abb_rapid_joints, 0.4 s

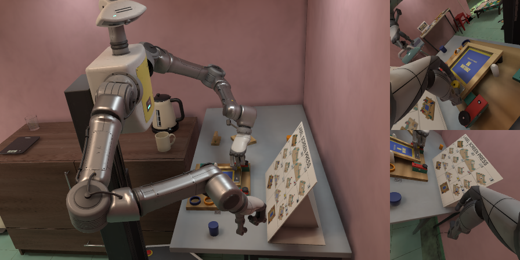R joints -10 70 -7 121 75 -51 -18, 465 -442 151, 0 0 -100, 74 67 0, 17, tips 16 27 122, 17 75 123, 7 47 80, -11 43 71. L joints 52 39 -76 111 81 -53 -42, 462 13 77, 2 0 -100, 41 91 1, 8, tips 17 -35 122, 19 -69 123, 7 -48 67, -11 -46 60. Torso joints 910. Base. Camera 399 -1259 922, -7 89 -45, 99 3 -11
T_ROB_R: MoveAbsJ [-9.5,69.7,-6.5,120.8,75.2,-51.3,-18.1], vmax, fine, tool0;
T_ROB_R: g_MoveTo 17.2;
T_ROB_R: Set_thumb [15.9,27.4,121.8];
T_ROB_R: Set_index [17.3,74.6,123.2];
T_ROB_R: Set_middle [6.9,46.9,79.9];
T_ROB_R: Set_ring [-10.7,43.4,71.2];
T_ROB_L: MoveAbsJ [51.8,39.1,-76.3,110.6,81.4,-52.6,-42.3], vmax, fine, tool0;
T_ROB_L: g_MoveTo 7.8;
T_ROB_L: Set_thumb [17.1,-34.6,121.9];
T_ROB_L: Set_index [19.0,-69.0,122.9];
T_ROB_L: Set_middle [7.0,-48.3,67.3];
T_ROB_L: Set_ring [-10.8,-46.5,60.1];
Set_torso [909.5];
Set_base [0.0,0.0,0.0];

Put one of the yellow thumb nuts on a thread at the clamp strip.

T_ROB_R: MoveAbsJ [-9.7,69.7,-6.4,121.0,75.1,-51.3,-18.1], vmax, fine, tool0;
T_ROB_R: Set_thumb [16.5,28.0,121.8];
T_ROB_R: Set_index [16.9,74.6,123.2];
T_ROB_R: Set_middle [6.9,46.9,80.0];
T_ROB_R: Set_ring [-10.7,43.4,70.8];
T_ROB_L: MoveAbsJ [62.3,27.3,-79.5,94.5,103.1,-78.6,-91.9], vmax, fine, tool0;
T_ROB_L: g_MoveTo 0.0;
T_ROB_L: Set_thumb [17.1,-48.5,116.8];
T_ROB_L: Set_index [20.9,-55.6,117.2];
T_ROB_L: Set_middle [7.0,-48.3,67.2];
T_ROB_L: Set_ring [-10.7,-45.7,60.9];
